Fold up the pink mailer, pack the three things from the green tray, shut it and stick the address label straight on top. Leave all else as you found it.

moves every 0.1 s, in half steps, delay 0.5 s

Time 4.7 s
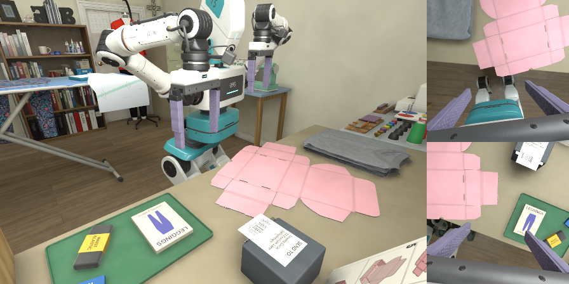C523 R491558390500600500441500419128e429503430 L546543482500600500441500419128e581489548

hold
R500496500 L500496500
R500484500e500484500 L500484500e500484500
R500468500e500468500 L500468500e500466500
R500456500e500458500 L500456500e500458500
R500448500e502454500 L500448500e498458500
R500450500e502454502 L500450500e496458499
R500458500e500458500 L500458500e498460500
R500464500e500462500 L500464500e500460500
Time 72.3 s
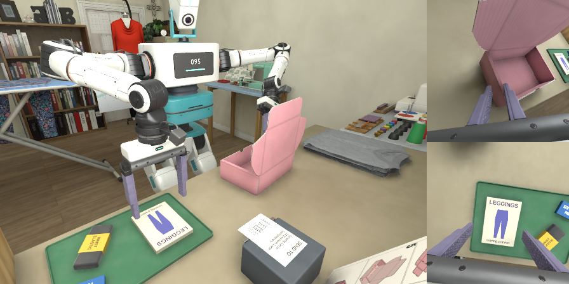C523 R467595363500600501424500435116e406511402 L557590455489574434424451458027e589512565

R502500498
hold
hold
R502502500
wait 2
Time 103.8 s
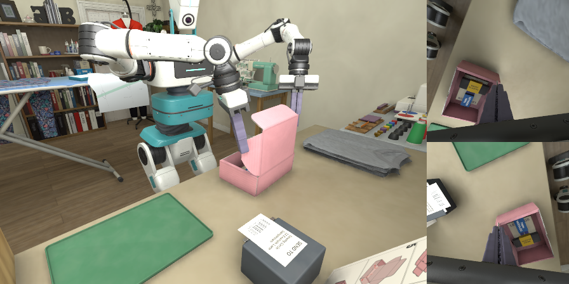C523 R522569393527596502489502599002e430500403 L573569444499596472599498489002e579487535

R514508519502558500500 L479508485502440502500
R507512516497540495500 L483512494495460497500e475490474
R497516514487522487500 L485518505487478487500e491494496
R484526515475510476500 L482528517477490474500e497494503
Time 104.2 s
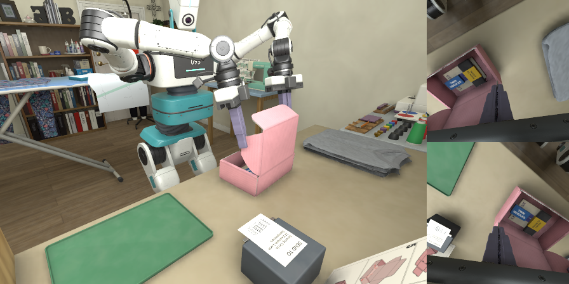C523 R523569400525596488544500590002e432493406 L566569443513596476589499545002e573481530

R475534519466504468500e476474507 L478536524468496466500e483486492
R473540521465502466500e495488505 L480540526467500464500e466488468
R478540518464502468500 L483542523467498464500e473516445
R482538515466500468500 L486540519468498466500e493558431
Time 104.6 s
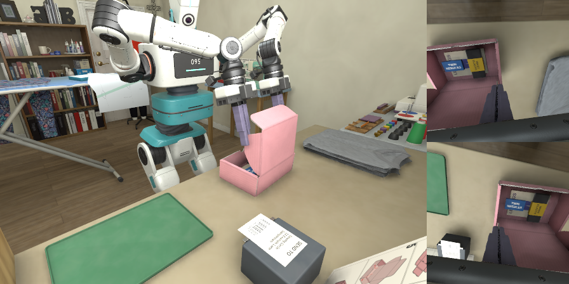C523 R526569404521595479572500569002e439488409 L562569440522595479568500573002e566477522

R487536512468498470500e527588469 L490538516472502467500e506584428
R492526508474496478522e517596469 L494530511479504473500e506582444
Re505554485 L497516505488502487500e502548472
R500500500497500497500 Le503514495
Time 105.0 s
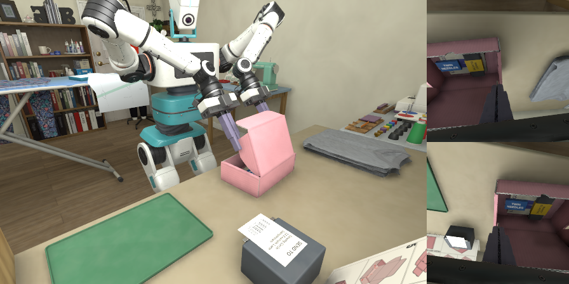C523 R521575408542580456574497567002e434484410 L557575444544580459566502575002e562474519

hold
hold
hold
hold
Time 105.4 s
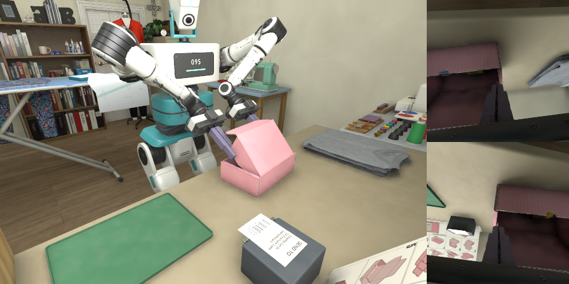C523 R518583411559555441572498569002e439501405 L555583448560555442569502573002e561489505

hold
R482504518502518500500
R464508535502534500500
R460510534500538500500e581534522 L500502502500500500500
R459508518498536502500e562534518
R443496479499534504500e508514502
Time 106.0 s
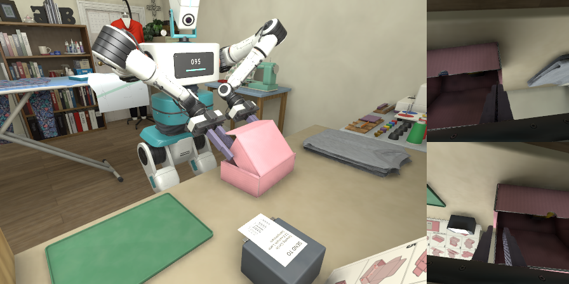C523 R518583411559554440572498569024e439503404 L555583448560555442569502573002e562491505

R430482446502530511500 L500500500
R451470450505498526500
R482464469511464543500
R498460481513448552500
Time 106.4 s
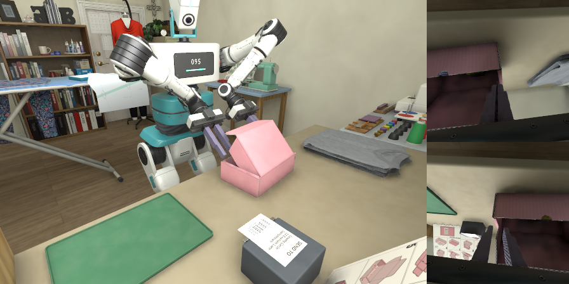C523 R512584416546555431584497554024e450508407 L555583448560554442569502573002e562491505

R505458485513446552500
R509456488513444552500
R512456492516442551534
R517456498519440543500
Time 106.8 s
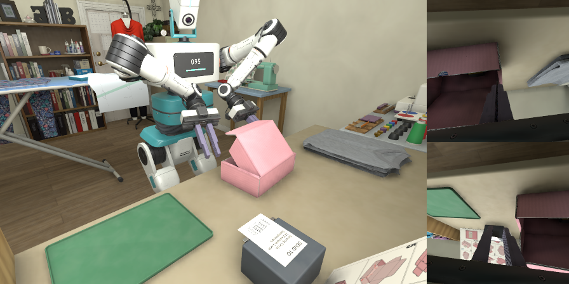C523 R500581409530559425591506541024e443505405 L555583448560554442569502573002e562491505

R520456502520438537500
R526456510524434532500
R533460517527432528500
R543466528525432526500
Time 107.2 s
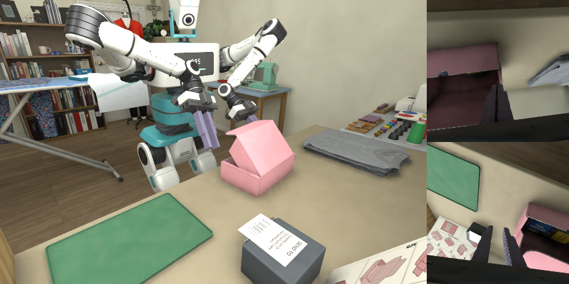C523 R500573406530576442565528570024e422490406 L555583448560554442569502573002e562491505

R555476541524430522500
R575492561521428515500e593508504
R588510575517430508500
R579538569511442505500
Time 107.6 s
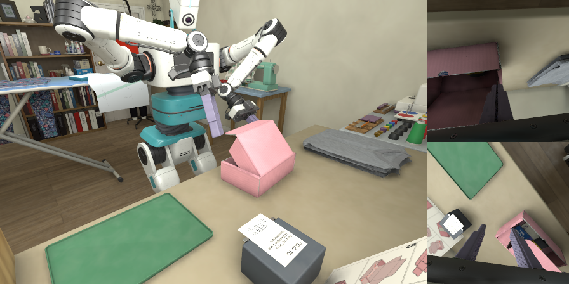C523 R505561406525592471510527596058e417487408 L555583448560555442569502573002e562491505

R558560552510458502500 L500502500500500500522
R531550527506476499500 Le509508504
R508528508 L500500500
R498512500
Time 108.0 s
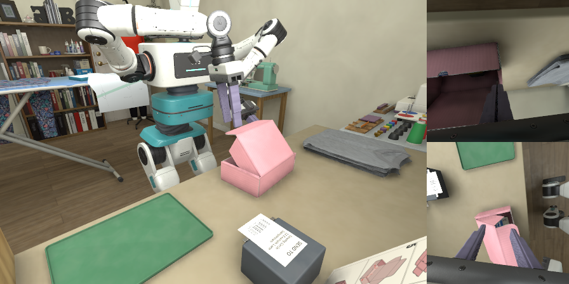C523 R518556415517599500456507590058e432488408 L555583448560555442569502573002e562491505

hold
hold
hold
hold
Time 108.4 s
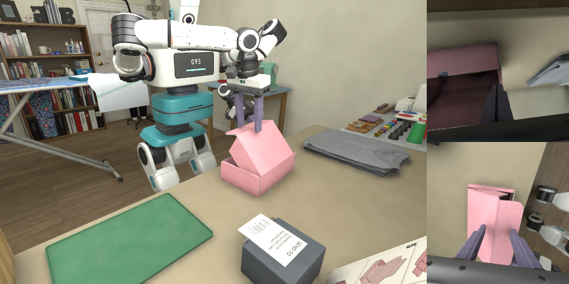C523 R531565427511598513429499570058e449496409 L555583448560555442569501573002e562491505

hold
L484502517500482500500
L466506535500466502500
R500500500 L463510539500462500500
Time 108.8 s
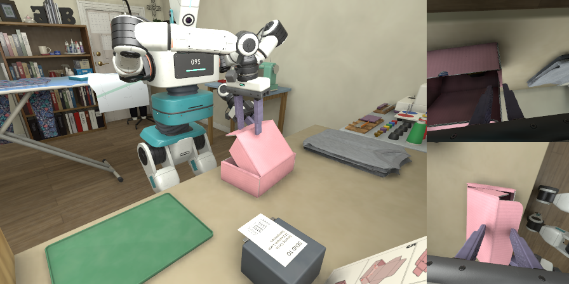C523 R531567427512598513429499570058e448496409 L555583448560555442569502573024e562492505

L481510541500466500500
L524502557502466500500
L570494564505470503500
L589494534515504514500
L587498495527540526500e598432651
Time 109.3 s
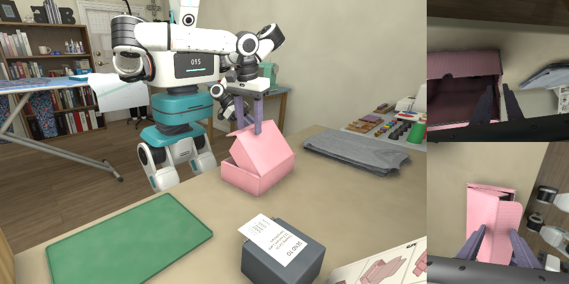C523 R531567427512598513429499570058e448496409 L550584453569555452556502583024e559495500

L579500468529550535500e584442666
L573502455526544539500e559472644
L568508443523530544500e534496589
L561510436520516547500e519518533
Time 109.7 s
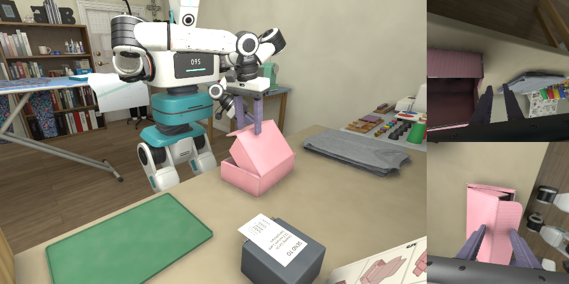C523 R531567427512598513429500570058e448496409 L558584464576558470537500593024e561499500

L554508432519510545500e519546496
L541510442518508541500e516564473
L531512452515506536500
L528512455514506532500
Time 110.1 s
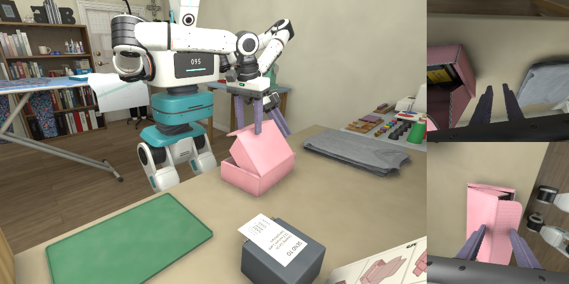C523 R531567427512598513429500570058e448496409 L576584457546581464565496576024e578488532

L517512449512506529540
L481518426511504523540
L446524408509502514540
L420526407507502508540
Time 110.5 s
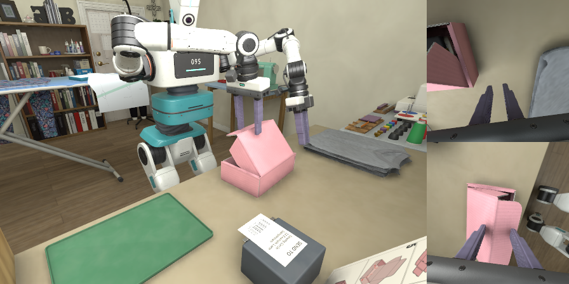C523 R531567427512598513429500570058e448496409 L587587444513596475569509572024e582497533

R498508502498500500497 L407522418503500503540
R494530507497498497500 L399516439502500502540
R492546510493498492493 L410512462502500500540
R492538507488500487500 L445508488500498500540
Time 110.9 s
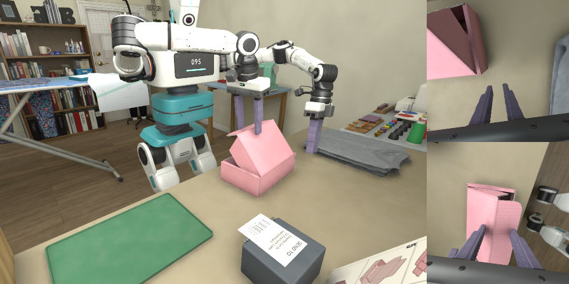C523 R531567427512598513429500570058e448496409 L586590430492598484569517570024e578509516

R498522502487500485500 L476504505500500500540
R500516500485500486497e480488498 L497498505500500500540
R500514500485500484494e484484500 L498500502500500502528
R500510500485500484500
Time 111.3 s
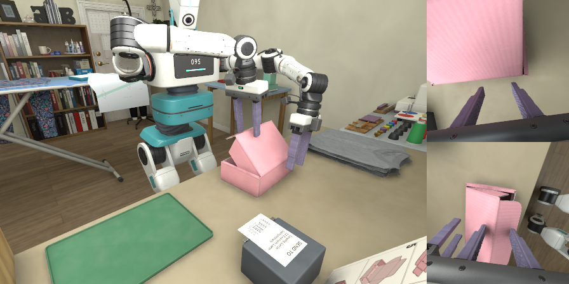C523 R530570428514598511428502570052e447497409 L565594414488598488569517570064e562517497

R500508498485500484500 L500500502500500500500
R502508498485500484497
R503510497485500484493
R503510495480500481500
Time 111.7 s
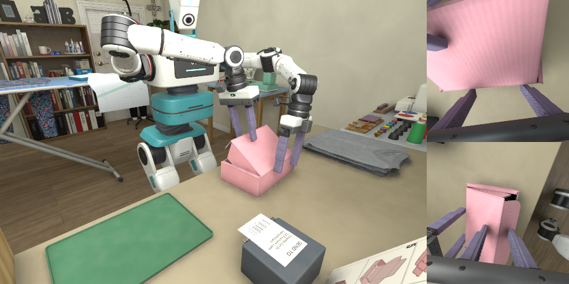C523 R529575428525597500429518569046e442496407 L560595414488599488569517571104e561516496

R505508495480500479500
hold
R503506497495500495500
R498518500486500489500
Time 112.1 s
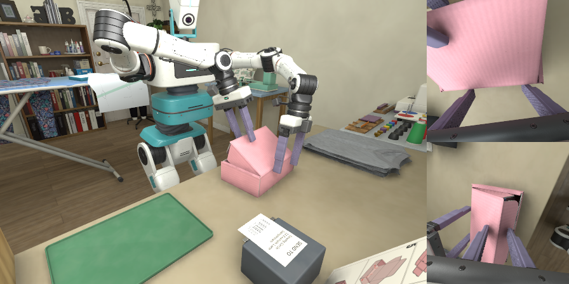C523 R529577428536592489433534566041e439494407 L560595414488599488568517571110e561516496

R495530503480500481500
R495532505482500480500e514530493
R495526505490500488500
R497514503503500505500
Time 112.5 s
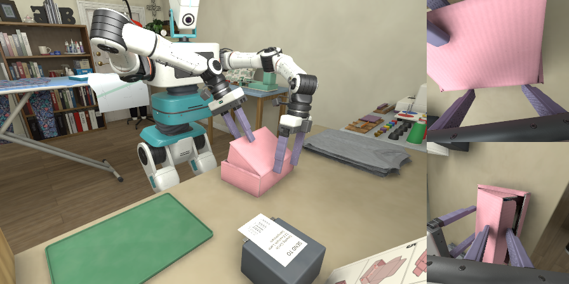C523 R530578428546586480437548561039e437493407 L560595414488599488568517571110e561516496

R495506503517500518525
R490504510523500524500
R484506515523500524500
R489508512513500513500
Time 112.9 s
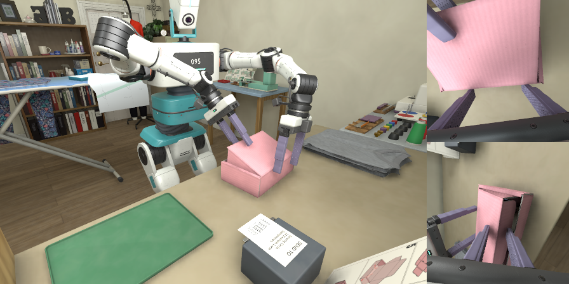C523 R528583429557576469444563554040e439497406 L560595414488599488568517571110e561516496

R494512507
R497520503e508504502
R495528503
R495532503
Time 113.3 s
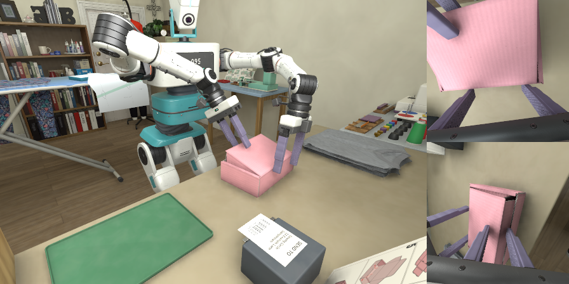C523 R527585431547586479437549561039e439496406 L560595414488599488568517571110e561516496

R497532503
R498528502
R498520502
R498512502
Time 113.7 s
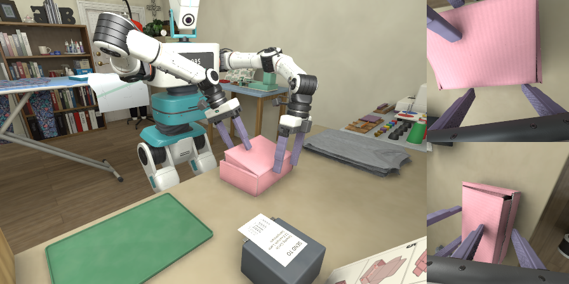C523 R525587432544588483436544563066e440495406 L560595414488599488569517571110e561516496

hold
hold
R482454490492504498500 L505462495
R467410474485508493490e451444508 L510424494502500498460
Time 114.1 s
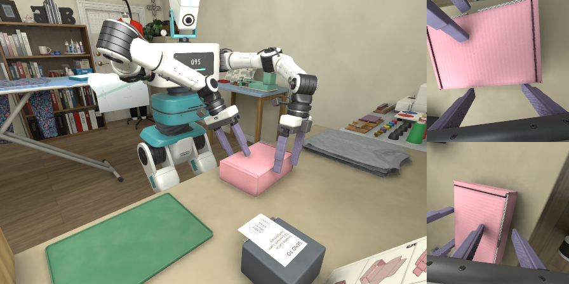C523 R525594433544588482436544562066e441499406 L560595414488599488569517571110e561516496

R469418434480510489500e434456502 L507410514503500497460
R476458394480510489500e429490495 L504424540503500497460
R485484374480510489500e431512489 L505442562
R486490370480510489500e434534485 L501456572502500500460
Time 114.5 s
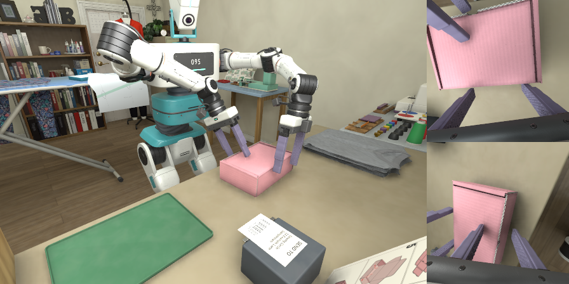C523 R524594433544588481436545562066e441500406 L560594414488599488569517571110e561516496

R485492372480510489500e436546486 L499476551502500500460
R486494370480510489500e441552489 L500494518504500501460e504488511
R486496368480508489500e448552493 L500502502
R486496370480508489500
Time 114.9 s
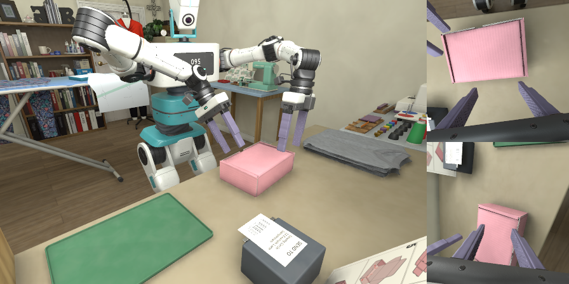C523 R518580416549580466444559559056e428493405 L562576419491599489569514571085e563506500

R489498373480510489500
R499506375480510489500
R521528386487506493500e533530491
R539546404495502497500e554530489
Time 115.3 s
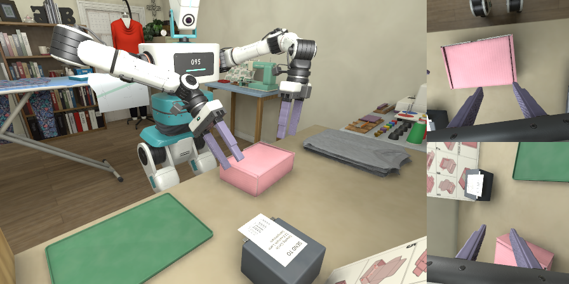C523 R515578387552570451453571553056e414502403 L562572427491599490569514571065e570498509

R532532446e541528493
R514510485e511510498
hold
hold
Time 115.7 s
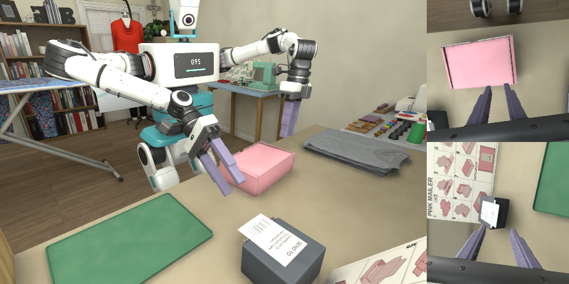C523 R514580359553559439462581545056e408510402 L562572428490599491569513571030e569498509

hold
hold
hold
R502500502
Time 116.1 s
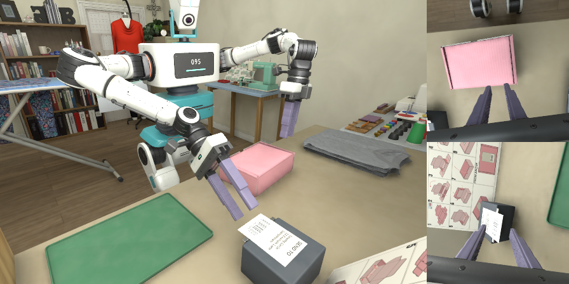C523 R519585348553558438463582544056e416514400 L562572428490599491569513571030e569498509

hold
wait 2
R510508484
R521512472
R522510474
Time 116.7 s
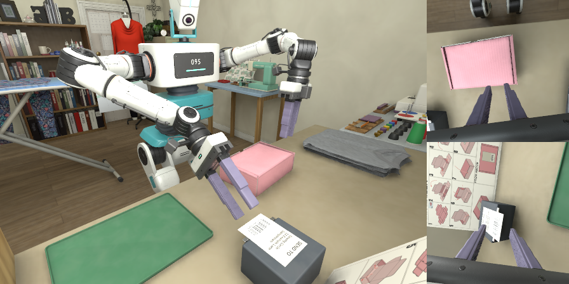C523 R519585349553557438463582544056e416514400 L562572428490599491569513571030e569498509

R514502481500500500460
R508498490500500500460
R503500495500500500460
R502500498500500500460
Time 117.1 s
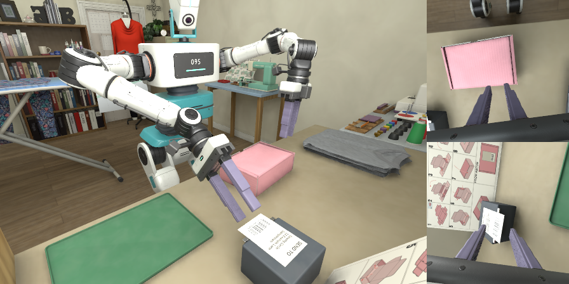C523 R520586348553557438463582544056e417515400 L562572428490599491569513571030e569498509

R500500500500500500473
hold
hold
hold
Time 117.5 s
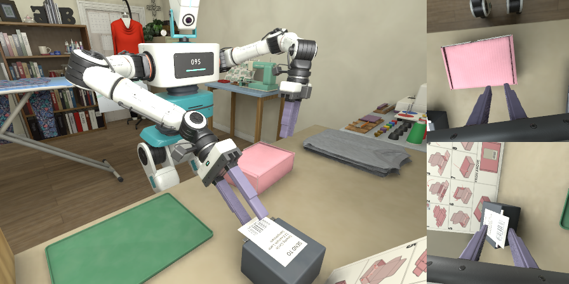C523 R524587343553558438463582544038e421516400 L562572428490599491569513571030e569498509

hold
R494488509
R486464517
R477424532e458454507
